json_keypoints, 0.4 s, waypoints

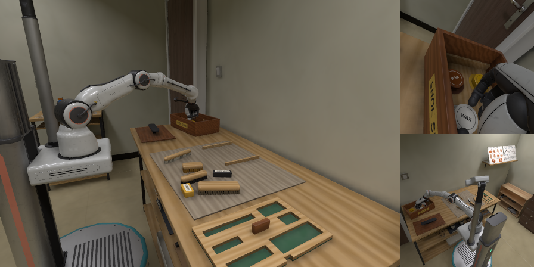R 761 438 49, 0 0 -100, 39 92 0, 28, tips 24 32 156, 24 100 157, 9 64 90, -14 61 80, -31 60 73. Base. Camera 200 -1002 440, 40 87 -29, 91 -41 1
{"arm": {"points": [760.8, 437.3, 168.5, 751.8, 415.3, 48.4, 770.5, 459.9, 48.6], "thumb": [23.9, 32.4, 155.5], "index": [23.7, 99.9, 157.1], "middle": [9.0, 64.2, 89.9], "ring": [-14.1, 61.0, 80.3], "little": [-31.0, 59.7, 72.9]}, "base": [0.0, 0.0, 0.000]}

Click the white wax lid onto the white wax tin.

{"arm": {"points": [763.7, 435.2, 155.2, 756.8, 421.5, 35.0, 769.4, 452.1, 35.4], "thumb": [24.7, 52.3, 148.6], "index": [26.7, 80.9, 149.1], "middle": [9.0, 64.2, 88.9], "ring": [-14.3, 61.2, 79.8], "little": [-31.1, 59.7, 71.9]}, "base": [0.0, 0.2, 0.000]}
